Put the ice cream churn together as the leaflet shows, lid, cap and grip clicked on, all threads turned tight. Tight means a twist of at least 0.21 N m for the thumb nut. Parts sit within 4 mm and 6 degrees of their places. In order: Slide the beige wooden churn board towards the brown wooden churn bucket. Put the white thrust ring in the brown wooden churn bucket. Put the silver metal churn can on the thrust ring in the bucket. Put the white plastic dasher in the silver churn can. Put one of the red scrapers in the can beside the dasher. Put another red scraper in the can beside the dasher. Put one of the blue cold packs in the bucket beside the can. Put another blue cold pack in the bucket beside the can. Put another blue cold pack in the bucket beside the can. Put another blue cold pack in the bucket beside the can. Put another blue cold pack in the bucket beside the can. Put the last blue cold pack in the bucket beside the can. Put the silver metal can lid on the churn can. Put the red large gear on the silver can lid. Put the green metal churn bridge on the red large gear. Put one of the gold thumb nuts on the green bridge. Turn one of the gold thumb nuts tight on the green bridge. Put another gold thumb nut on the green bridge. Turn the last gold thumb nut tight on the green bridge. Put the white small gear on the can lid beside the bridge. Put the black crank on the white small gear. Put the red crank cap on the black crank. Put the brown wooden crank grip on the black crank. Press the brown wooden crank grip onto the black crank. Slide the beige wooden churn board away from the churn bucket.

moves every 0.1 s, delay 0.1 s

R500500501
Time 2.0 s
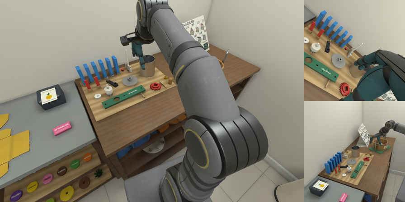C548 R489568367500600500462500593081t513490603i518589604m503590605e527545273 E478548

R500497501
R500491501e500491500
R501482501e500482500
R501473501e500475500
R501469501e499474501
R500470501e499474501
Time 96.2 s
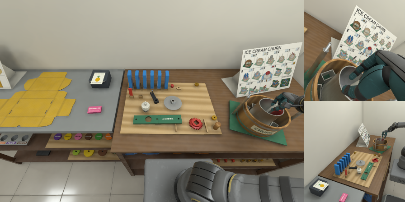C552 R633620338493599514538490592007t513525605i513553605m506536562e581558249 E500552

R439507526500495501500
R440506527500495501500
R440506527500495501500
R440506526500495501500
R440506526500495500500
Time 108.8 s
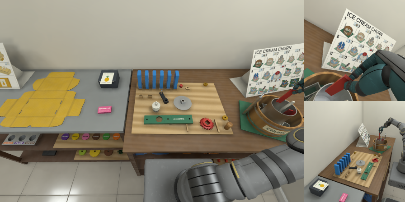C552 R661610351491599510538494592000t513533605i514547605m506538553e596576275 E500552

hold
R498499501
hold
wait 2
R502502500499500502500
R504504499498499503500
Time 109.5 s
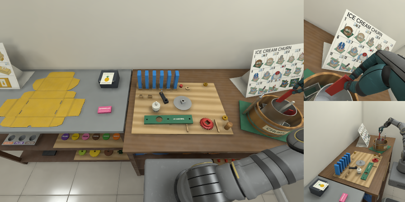C552 R661610351491599510538494592000t513533605i514547605m506538553e596576275 E500552

R507508498497498505500
R509510497497498506500
R506516497497499505500
R502522499
R498524499
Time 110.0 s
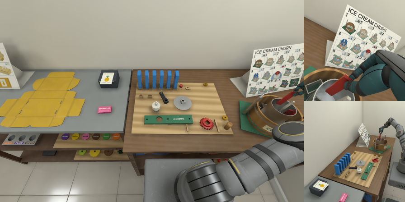C552 R663614350484598507537500593000t513533605i514547605m506538553e598587285 E500552

R498525500
R498525501
R498525501
R498521501
R498516501
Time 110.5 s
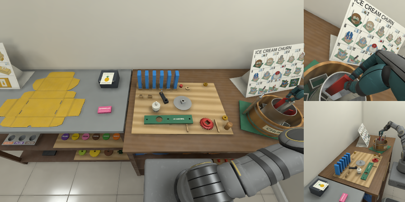C552 R663625350483598506537501593000t513533605i514547605m506538553e599585278 E500552

R499510500
hold
hold
R500500501
hold
hold
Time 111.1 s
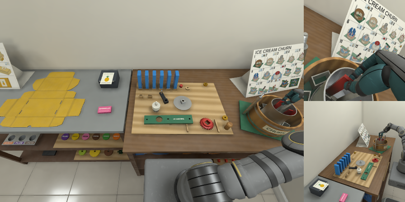C552 R663629350483598506537501593000t513533605i514547605m506538553e600585277 E500552

hold
R500501501500499500500
R500503501500499501500
R500505502
R500505501
R500505501
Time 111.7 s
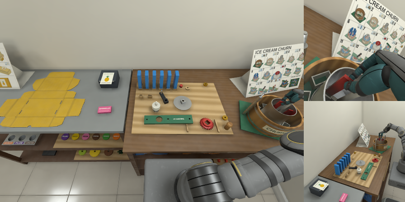C552 R663630350482598506536501593000t513533605i514547605m506538553e600586278 E500552

R499505500
R499506500
R499506500
R499506501
R499506501
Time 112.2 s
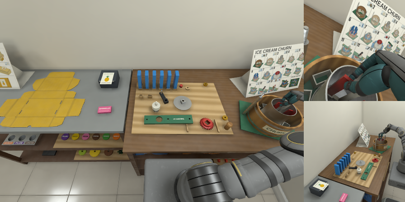C552 R663633350482598506536501593000t513533605i514547605m506538553e600587277 E500552

R499506501
R499506500
R499506500
R499506500
R499506501
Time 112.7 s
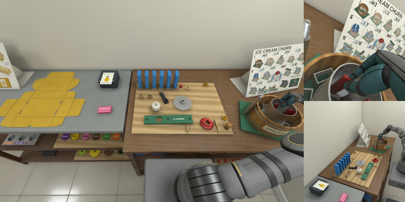C552 R663636351482598506536501593000t513533605i514547605m506538553e601587277 E500552

R500506501
R500507500
R500506500
R499505500
hold
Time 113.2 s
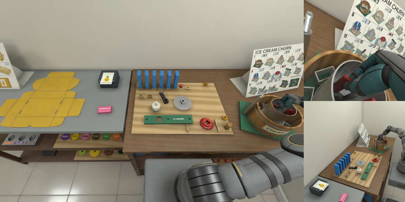C552 R663639351482598506536501593000t513533605i514547605m506538553e601588276 E500552

hold
hold
Rt501507497i501494498
Rt500503499i500498499
Rt500499500i500501500
Ri500501500
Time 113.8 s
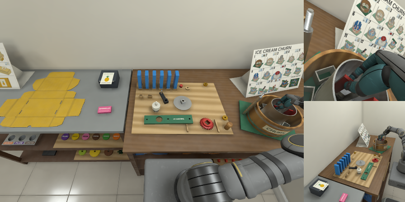C552 R662639351482598506536501593000t513533604i513547605m506538553e601588276 E500552

Rt500498500i500501500
Rt500497500i500502500
Rt500495500i499504500m500500501
Rt500495500m500501503
Rm500499504
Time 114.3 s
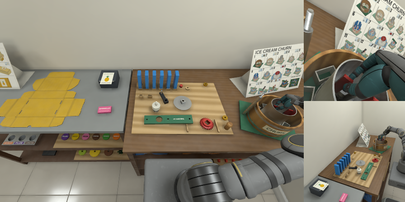C552 R662639351482598506536501593004t513528605i513551605m506538553e601588276 E500552

Rm499498506
R500499501m499499504
R500489501m500501503
R499476501m500500502
R499465501m500500502
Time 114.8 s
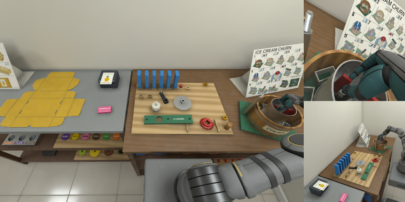C552 R662638351482598506536501593007t513526604i513553606m505538559e601588276 E500552

R499462501
R499462501m500500502
R500463500
R499472500
R499484501
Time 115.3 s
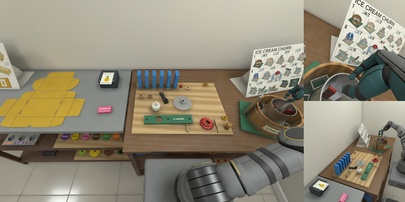C552 R662623351482598506536501593007t513526605i513553606m505537562e599585280 E500552

R499495501
hold
hold
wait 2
Rt500497500i500504500m500499502
Rt500488502i500515502m499500514
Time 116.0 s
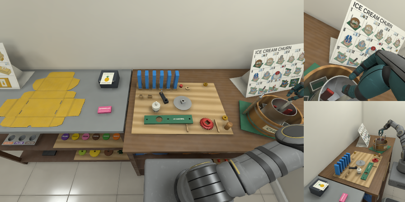C552 R662619351482598506536501593007t513526605i513553606m505537562e598585281 E500552

Rt500475501i504527501m498515532
Rt500470499i504529499m498538539
Rt500475497i504521497m499546528
Ri505511497m502535512
Rm502522501
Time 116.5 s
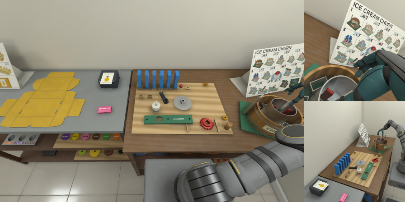C552 R662619351482598506536501593067t513496605i516584606m503567604e598585281 E500552

hold
Ri501503499
hold
R499499501t500505501i501500500m500499500
R491499504500499500500t500509501i500496500m500493500
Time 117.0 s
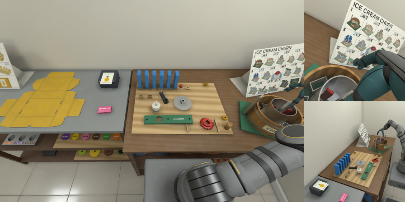C552 R662619351482598506536501593081t512490603i520587605m505589605e598585281 E500552

R480500508500498499500i500496500m500489500e497480481
R464501513t500506500m500495500e492468471
R449501517501497498500i500501499m500495500e486462471
R439502521501497498500t500502500i500503498e480461476
R436503522501496498500t500502500i500506498m500499500
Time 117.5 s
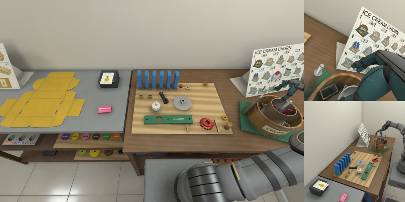C552 R650620355484599506533500594067t513500604i520579607m505580605e596576274 E500552

R435503522501496498500t500506501i500504499m500498500
R436503522501496499500t500500501i500504498m500499500
R436503522501496499500t500499500i500502499
R437503522501497499500i500502499
R437502522501497498500
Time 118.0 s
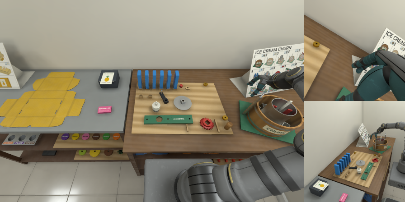C552 R622621365486599507528497596065t513502605i519580607m505578605e586562269 E500552

R436502523501496498500
R436502523501496498500i501503498
R437503523501496498500t500503500i501506498m500499500
R437502522501497498500t500507501i500504499m500497500
R437502522501496498500t500509501i500503500m500496500
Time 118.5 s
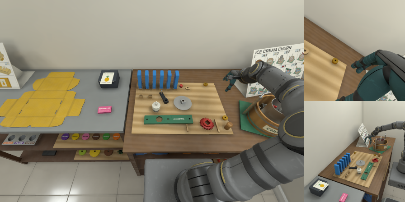C552 R595622375490599508523495597064t513502605i520580607m505577605e575554273 E500552

R437502522501496498500t500497500i500506499m500501500
R437502522501496498500i500501499
R438502522501497498500i500499499
R437502522501497498500i500499499
R437503523502497498500i501502499
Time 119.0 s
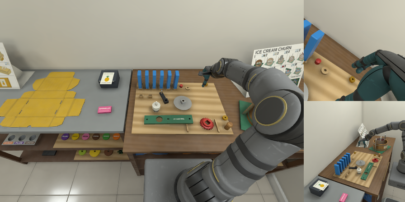C552 R567623384492599509518493598065t513501605i519580607m505577605e563550280 E500552

R437502523502496498500i501503498
R437502523502496498500i501503498e480504521
R437502522501496498500i500503498
R437503522501497498500t500502500i500507498m500499500
R438503522501497498500t500506500i500504499m500497500
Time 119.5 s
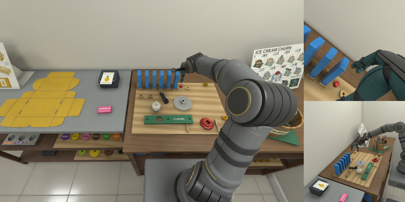C552 R540624394495599510512491599065t513501605i520579607m505578605e553551289 E500552

R437502522502497498500t500508500m500496499
R438502522502496498500t500507500i500501500m500497500
R437502522502496498500t500495500i500501499m500503500
R438502522501496498500i500499499
R437502522501497498500i500497499
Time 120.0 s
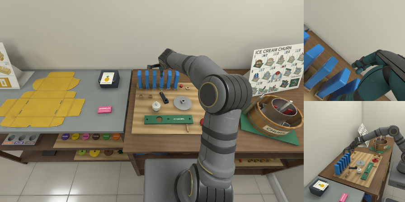C552 R512625403497599511506489599061t513505605i520581607m505576605e542557301 E500552

R438502522502497498500i500498499
R438503522502497498500i501501498
R439503521502496499500
R455508516i500501499
R474513509
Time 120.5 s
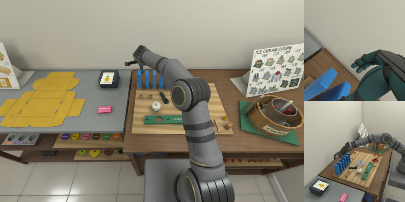C552 R485627413500599513501487599065t513501605i520579606m505578605e529570312 E500552

R492512503501499500500i500499500
R499507501
hold
R501500500
hold
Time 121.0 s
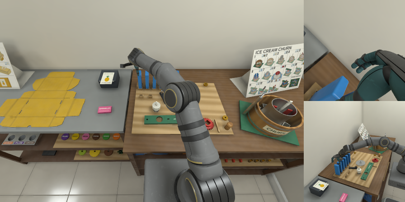C552 R481631414500599513500487599065t513501605i520578605m505578605e524576315 E500552

hold
R502505501
R503512502e502505504
R503518502501501500500e502506504
R503518502
R502517501
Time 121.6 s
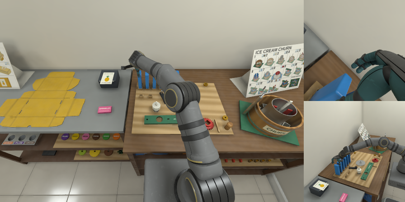C552 R481635415500599514500486599065t513501605i520578605m505578605e524577316 E500552

R502515500500500500500
R501512500
hold
hold
hold
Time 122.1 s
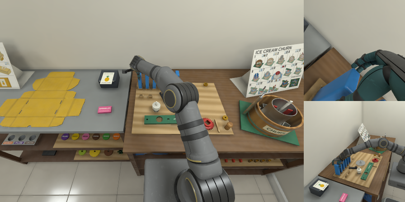C552 R482640415500599514501486599065t513501605i520578605m505578605e524579317 E500552

hold
hold
R501499499
R502499499
hold
hold
R502499500
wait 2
Rt500502500i500496500m500495500
Rt500508500i500490500m500490500
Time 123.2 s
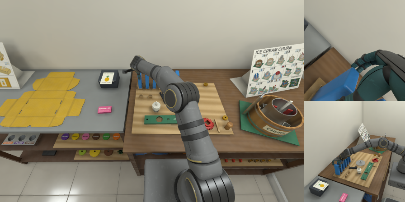C552 R482640415500599514501486599065t513501605i520578605m505578605e524579317 E500552

Rt500510500i500488500m500488500
Rt500510500i500490500m500490500
Rt500509500i500495500m500495500
Rt500501500i500499500m500499500
Rt501509499i499495499m500496499
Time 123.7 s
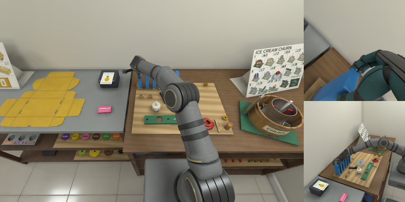C552 R482640415500599514501486599045t513509605i520567606m505567605e524579317 E500552

Rt501518498i499491499m500491498
R501497500t501521496i499490498m500490497
R501492500t501523496i499487498m500488497
R501486500m500488497
R501482499
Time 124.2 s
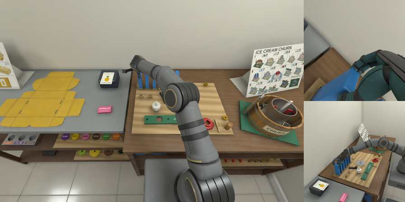C552 R482639415500599514501486599043t513510605i520565605m505566605e524579316 E500552

R500480499
R501481500
R501483500
R501489500
hold
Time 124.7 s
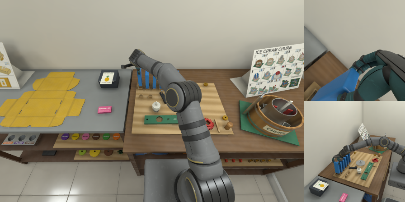C552 R482632415500599514501486599043t512510605i520565605m505565605e525577316 E500552

hold
hold
R501488500
R501474500
R501454500
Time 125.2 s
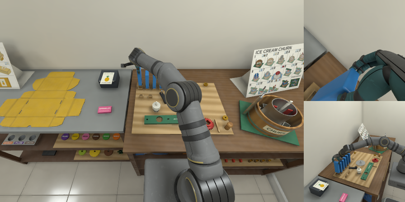C552 R482629415500599514501486599043t512510605i520565605m505565605e525576315 E500552

R502441499
R504433498
R508434496500502500500
R523447489500507500500
R539463481500512500500
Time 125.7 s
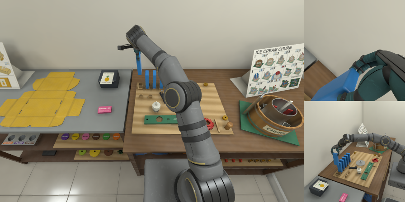C552 R484604414500599514502486599043t512510605i520565605m505565605e524574314 E500552

R554480474500516500500
R561490471500518500500
R563497471499519500500
R563499470499519500500t503523495e523470465
R563500471499519500500
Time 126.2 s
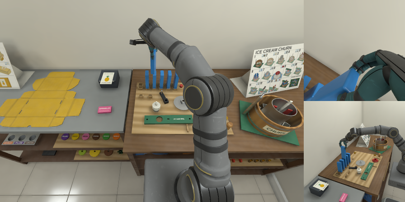C552 R504597404503599514523485596043t512510605i520565605m505565605e534558301 E500552

R563499470499519500500
R563499471499520500500
R562499471500520501500
R562500471500519501500
R562499471500519500500
